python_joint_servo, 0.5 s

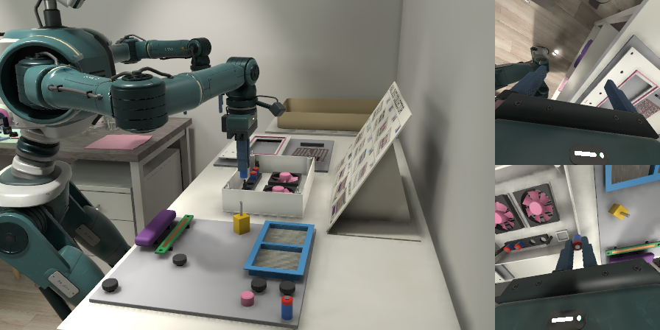R joints 87 50 -85 104 -92 93 73, 459 -227 124, 0 -1 -100, -33 -95 1, 16. L joints 88 77 -84 115 -89 93 -53, 389 356 133, 0 -1 -100, 100 -3 0, 110. Torso joints 351. Base. Camera 345 -1228 462, 12 94 -32, 99 -13 -2
right.servo_j([1.520, 0.872, -1.486, 1.808, -1.598, 1.631, 1.266])
right.gripper.move(0.016)
left.servo_j([1.527, 1.341, -1.473, 2.007, -1.553, 1.619, -0.934])
left.gripper.move(0.110)
torso.move(0.351)
base.move(0.000, 0.000, 0.000)

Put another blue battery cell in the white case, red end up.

right.servo_j([1.535, 0.523, -1.531, 1.612, -1.604, 1.600, 1.440])
right.gripper.move(0.000)
left.servo_j([1.532, 1.341, -1.469, 2.005, -1.548, 1.626, -0.935])
torso.move(0.348)
